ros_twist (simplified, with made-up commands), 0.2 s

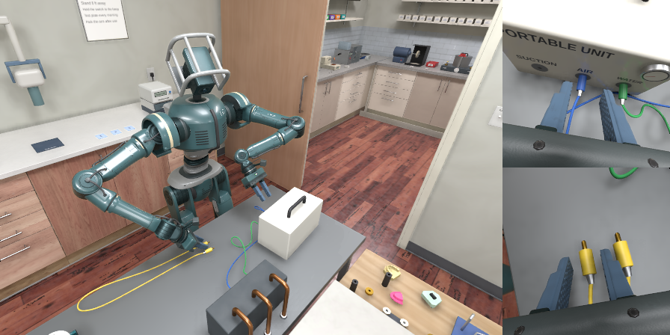R 326 -243 17, 12 65 -75, 98 -20 -1, 34. L 404 58 143, 70 5 -71, 7 -100 0, 34. Base. Camera 1022 -708 899, -58 62 -53, 72 69 2

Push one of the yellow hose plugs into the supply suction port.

right_twist: {linear: {x: -0.001, y: -0.002, z: -0.001}, angular: {x: 0.00, y: 0.00, z: 0.00}}
right_gripper: {position: 0.034}
left_twist: {linear: {x: 0.000, y: 0.000, z: 0.000}, angular: {x: 0.00, y: 0.00, z: 0.00}}
left_gripper: {position: 0.034}
cmd_vel: {linear: {x: 0.000, y: 0.000}, angular: {z: 0.00}}
